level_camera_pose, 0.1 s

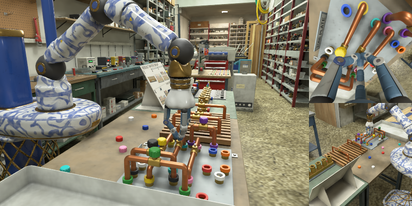R 75 261 629, 0 100 0, 95 0 -30, 0, tips 0 -8 147, 6 2 148, -6 3 148. Base. Camera 338, 0 24 97, 100 1 0
R519565407500600500595500470000t500500500i500500500m500500500 B500500500

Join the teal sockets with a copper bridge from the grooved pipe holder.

R519568407500600500595500470000t500507497i488494494m511494494
